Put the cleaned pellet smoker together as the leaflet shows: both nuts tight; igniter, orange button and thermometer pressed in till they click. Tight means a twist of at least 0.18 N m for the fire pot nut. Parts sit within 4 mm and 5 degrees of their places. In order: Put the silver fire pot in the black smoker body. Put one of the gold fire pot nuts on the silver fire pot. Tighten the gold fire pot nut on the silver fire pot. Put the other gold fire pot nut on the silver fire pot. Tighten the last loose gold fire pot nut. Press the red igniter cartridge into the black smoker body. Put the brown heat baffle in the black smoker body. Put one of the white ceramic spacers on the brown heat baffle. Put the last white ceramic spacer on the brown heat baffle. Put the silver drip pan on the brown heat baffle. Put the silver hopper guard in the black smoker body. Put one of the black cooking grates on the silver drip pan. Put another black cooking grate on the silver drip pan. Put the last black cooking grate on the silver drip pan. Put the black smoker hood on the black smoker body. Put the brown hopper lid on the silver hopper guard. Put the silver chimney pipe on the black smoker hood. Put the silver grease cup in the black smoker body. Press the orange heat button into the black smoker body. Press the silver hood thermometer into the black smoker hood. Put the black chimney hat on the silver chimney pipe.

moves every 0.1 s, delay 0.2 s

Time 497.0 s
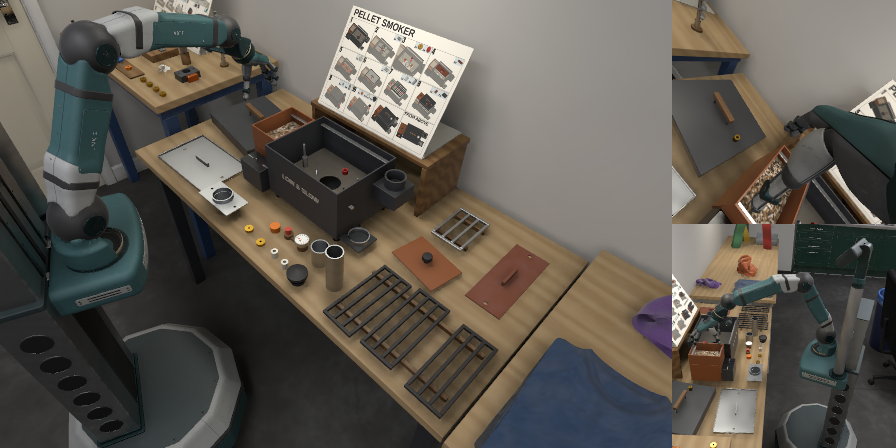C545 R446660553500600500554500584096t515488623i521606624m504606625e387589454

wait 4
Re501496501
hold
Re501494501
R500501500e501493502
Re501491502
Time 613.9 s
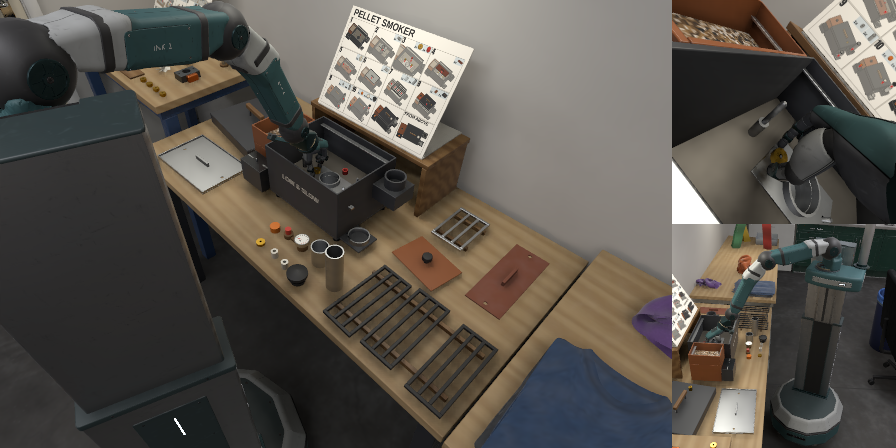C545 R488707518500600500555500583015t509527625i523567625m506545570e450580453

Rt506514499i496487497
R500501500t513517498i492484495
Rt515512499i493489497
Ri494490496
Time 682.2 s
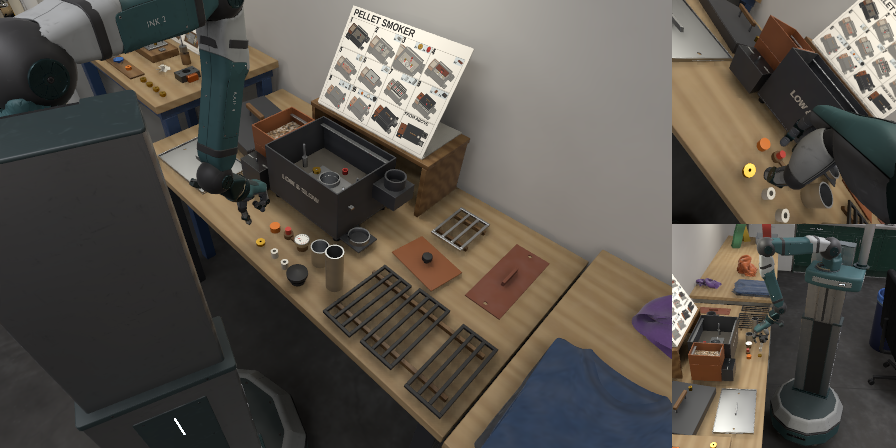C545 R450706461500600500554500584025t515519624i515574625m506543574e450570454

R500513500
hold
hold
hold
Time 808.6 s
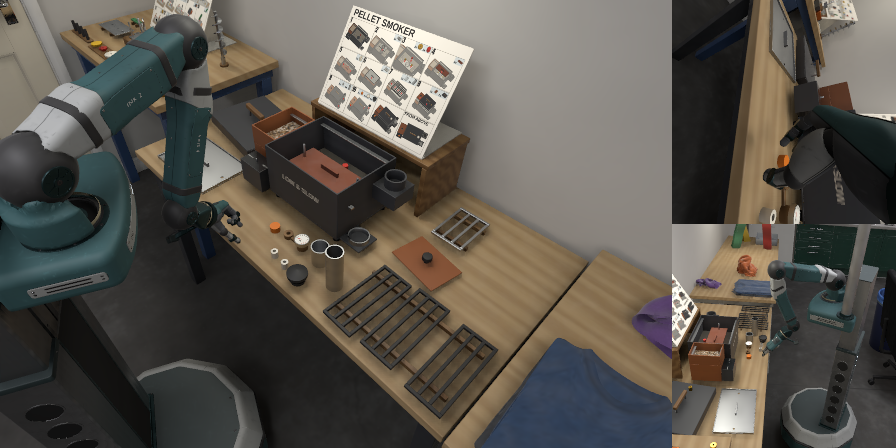C545 R437716459547588504499495600026t515517624i515573625m506543574e431585454

R521496489502516508500t501515497i502485497m500500497
R521497488502516508500t500501500i500501500m500501500
R521497488503516507500m500500501
R520497488503516507500
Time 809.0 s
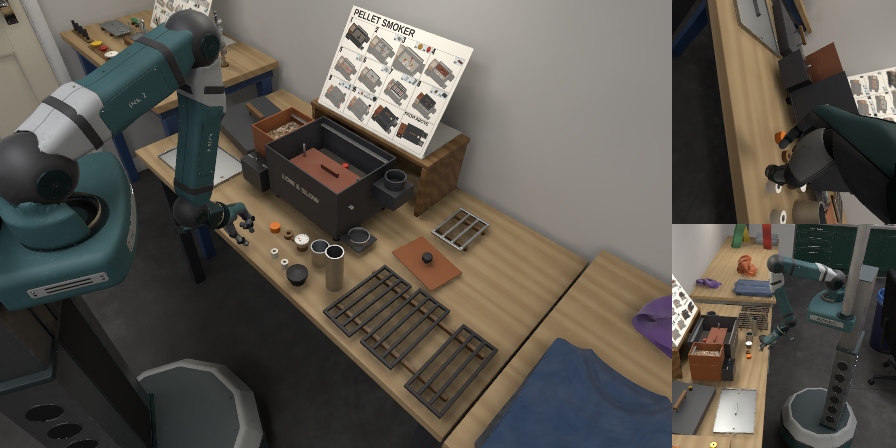C545 R445715454535594497524494597015t515525623i516566624m506544573e438581447

R520496488503516507500
R521496488503516507500
R521496487503516507500t500499500
R521495487503516507500
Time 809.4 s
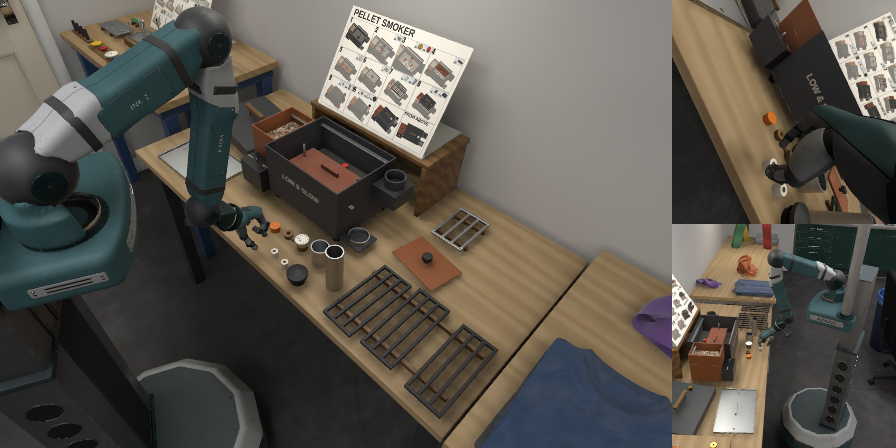C545 R453713449523597495548493588019t515523624i516571625m506544574e445577440

R521493488503516507500
R520493488503516507500
R519496489503515507500
R517499490503514506500
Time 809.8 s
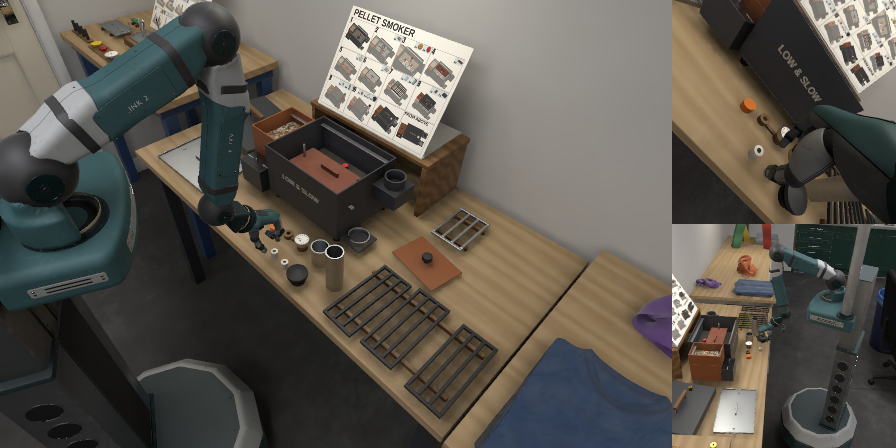C545 R462711444509600496570496571020t515523624i516571625m506544574e451571430

R513506493502510504500
R508512495501506503500
R504509497
hold
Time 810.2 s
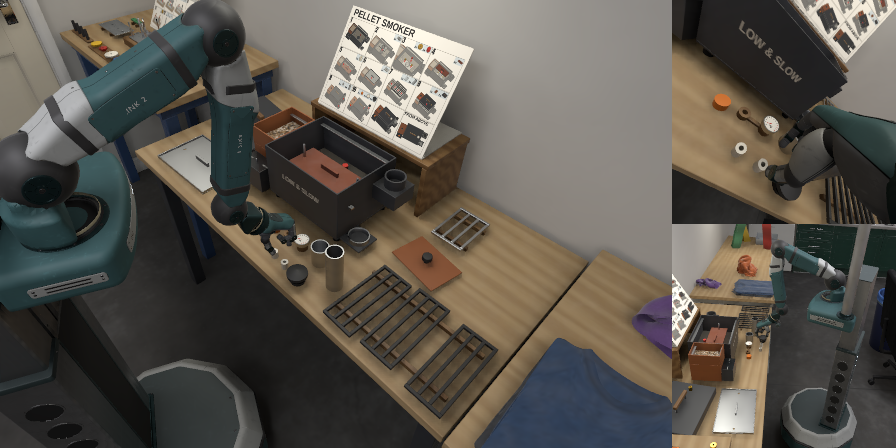C545 R468712440500600500582500557020t515523624i516571625m506544574e454572426

hold
hold
hold
hold
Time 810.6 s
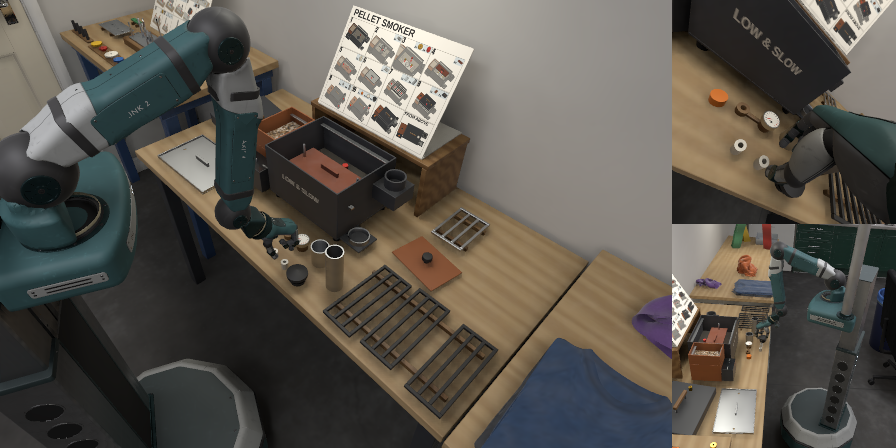C545 R469714440500600500583500556020t515523624i516571625m506544574e455573426

hold
R500509501
R500518501501500500500
R500521501
R500519501
R500516500
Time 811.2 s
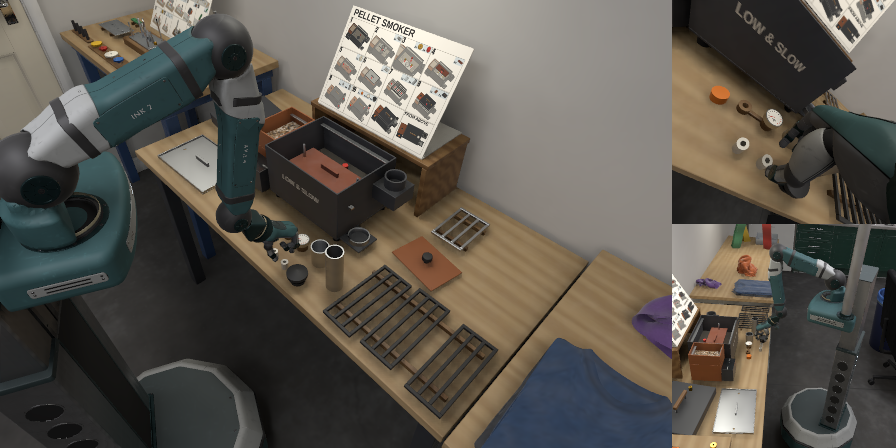C545 R469719440500600500583500556020t515523624i516571625m506544574e456580427

R500513500
R500507499
R500502500
hold
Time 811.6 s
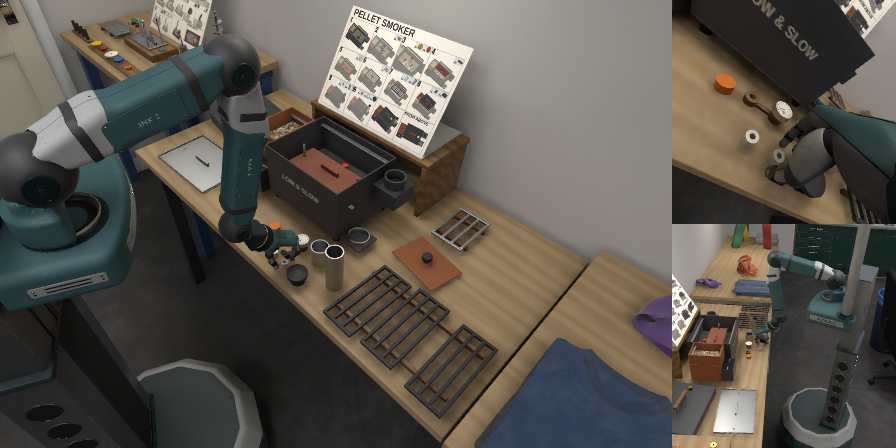C545 R469725440500600500583500556020t515523624i516571625m506544574e458585428

hold
Rt500505500i500496500
hold
hold
Rt500504500i500496500
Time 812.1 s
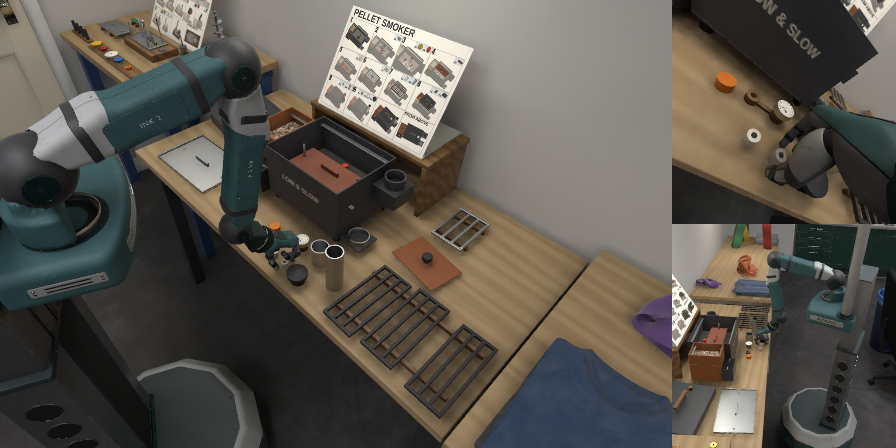C545 R469725440500600500583500556019t515523624i516570625m506544574e458586428

Rt500504500
Ri500496500
Rt500504500i500496500
Rt500504500i500496500
